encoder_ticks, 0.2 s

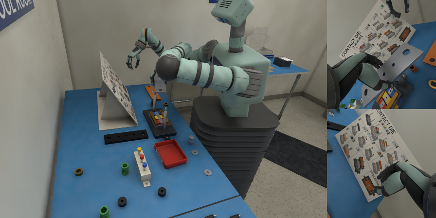R joints 49 46 -2 105 102 -119 39, 546 -259 188, 0 0 -100, 82 58 0, 21, tips 13 23 104, 18 56 105, 3 57 105. L joints 106 26 -73 118 108 -128 157, 396 -60 185, 0 0 -100, -100 0 0, 50, tips 14 -9 105, 19 -71 105, 3 -71 105. Torso joints 203. Base. Camera 463 889 619, -9 -84 -53, -100 6 7
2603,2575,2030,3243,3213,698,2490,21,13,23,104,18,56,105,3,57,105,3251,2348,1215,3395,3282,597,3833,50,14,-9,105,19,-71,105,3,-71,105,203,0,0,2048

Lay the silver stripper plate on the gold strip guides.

2604,2575,2029,3244,3213,698,2491,21,13,22,104,18,56,105,3,57,105,3254,2350,1217,3396,3286,596,3832,35,17,-49,92,17,-43,99,3,-55,101,203,0,0,2054
